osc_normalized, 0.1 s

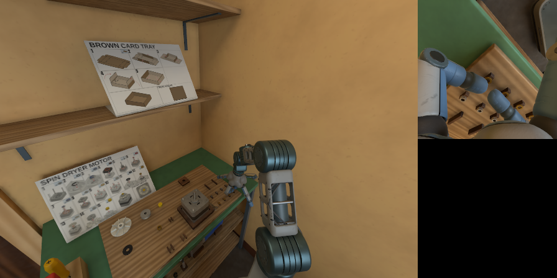R 528 -235 26, 10 4 -99, -35 93 0, 8, tips 0 -13 126, 123 0 139, 0 14 126, -123 0 139. Base. Camera 24 128 731, 80 -33 -50, -38 -93 0

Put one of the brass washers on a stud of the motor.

[-0.002, 0.000, -0.023, 0.000, 0.000, 0.000, 0.87, 0.000, 0.000, 0.000, 0.000, 0.000, 0.000, 0.000, 0.000, 0.000, 0.000, 0.000, 0.000, 0.000, 0.000, 0.000]
